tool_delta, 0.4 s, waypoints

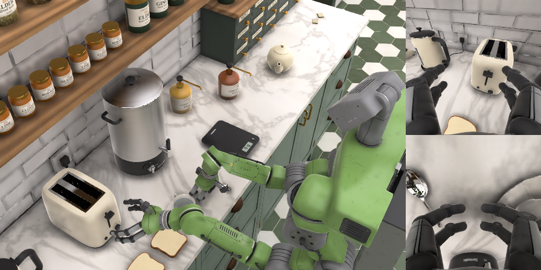R 3 1504 1142, -17 98 13, -61 0 -80, 24, tips 18 -20 131, 18 20 130, -18 19 131, -18 -20 131. L -259 1300 874, -91 34 22, 23 0 97, 105, tips 18 61 147, 18 -61 147, -18 -61 147, -18 61 147. Camera 1526, 0 72 70, 100 0 0

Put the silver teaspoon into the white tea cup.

R496490500500500500501t500500500i500500500m500500500r500499500 L500500500500500500499t500499501i500500500m500500500r500500500
